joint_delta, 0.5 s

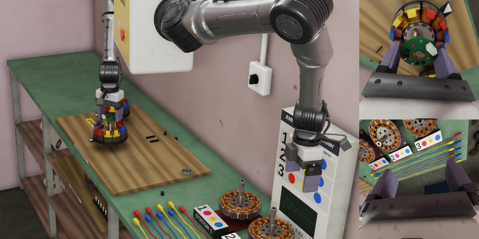R joints -43 121 -12 126 72 -30 56, 301 -447 1135, 0 0 -100, 0 -100 0, 94. L joints -42 79 -62 118 -22 -39 153, -66 418 948, 0 0 -100, -78 63 0, 66. Torso joints 619. Base. Camera -350 -1648 1893, 24 88 -42, 97 -24 4

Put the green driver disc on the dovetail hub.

L510482501477510510485490
